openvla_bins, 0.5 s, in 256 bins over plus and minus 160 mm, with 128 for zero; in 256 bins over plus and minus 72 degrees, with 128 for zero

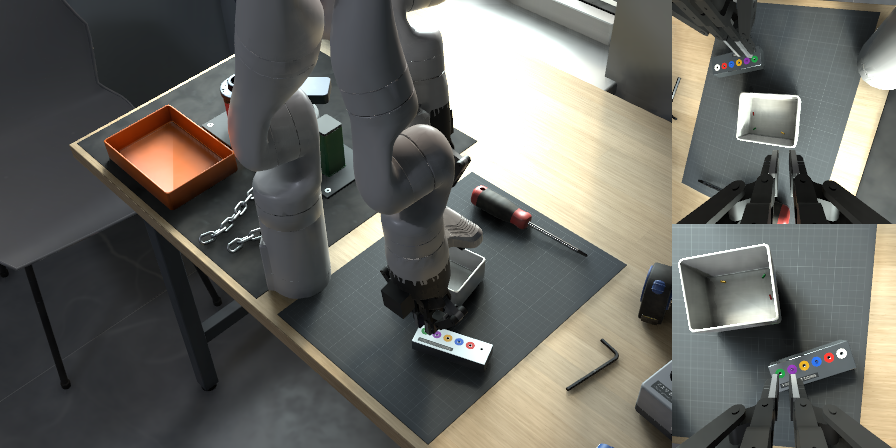R 121 123 1166, 16 59 79, 71 50 -50, 11. L 135 -37 1257, 13 87 47, -81 -18 56, 11. Camera 981, -8 -70 -71

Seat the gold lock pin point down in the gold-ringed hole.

114 130 119 143 146 127 33 128 128 128 128 128 128 33
